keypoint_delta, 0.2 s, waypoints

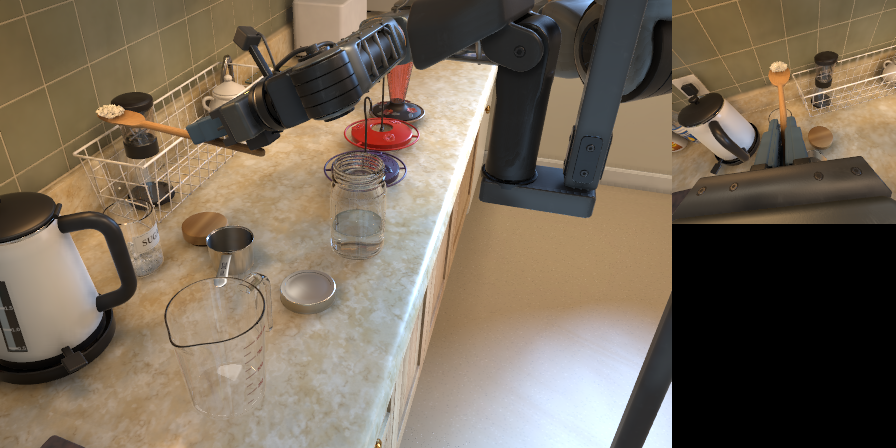R -191 348 767, -80 44 41, 45 0 89, 10. Camera 621, 0 55 83, 100 1 0

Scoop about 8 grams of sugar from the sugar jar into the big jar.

R492461488514497534509497513
